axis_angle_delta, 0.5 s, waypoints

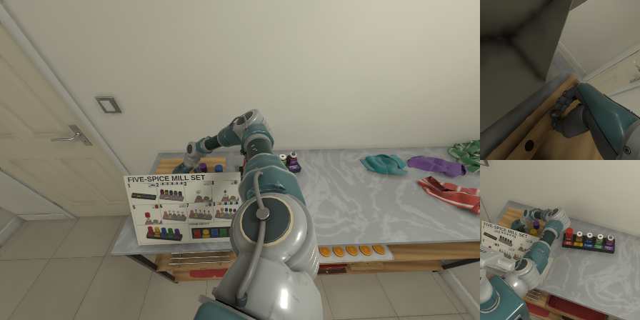R 509 -446 44, -2 -3 -100, 77 64 -3, 20, tips 15 30 124, 24 64 126, 6 65 125, -10 41 66, -21 39 60. Base. Head -70 45. Camera 81 -83 710, 24 -67 -71, -94 -34 0

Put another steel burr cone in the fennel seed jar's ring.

position: 0.0 0.0 -0.1; gripper: 0.2; thumb: 0.0 0.9 0.0; index: 0.0 -1.1 0.0; middle: 0.0 -1.0 0.1; ring: 0.0 0.0 -0.1; little: 0.0 0.0 0.0
base: 0.0 0.0 0.0
head: 0.1 0.0
